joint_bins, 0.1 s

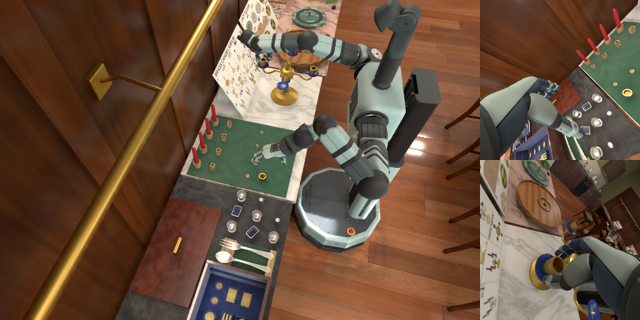R joints 115 -10 -25 52 29 -92 102, 552 -325 222, 0 1 -100, -77 -64 -1, 43, tips 12 12 104, 20 67 105, 5 67 106, -9 35 52. L joints 170 70 47 115 84 -11 -50, 425 369 354, 0 0 -100, -100 -1 0, 81, tips 13 10 103, 18 -89 104, 3 -89 105, -11 -90 102. Torso joints 716. Base. Camera 388 1034 1344, 12 -55 -83, -98 -19 -2

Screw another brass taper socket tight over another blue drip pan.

143 123 134 156 118 165 106 135 128 128 128 128 128 128 128 128 128 128 128 128 128 128 128 128 128 128 128 255 128 128 128 128 128 128 128 128 128 128 128 128 128 128 128 128
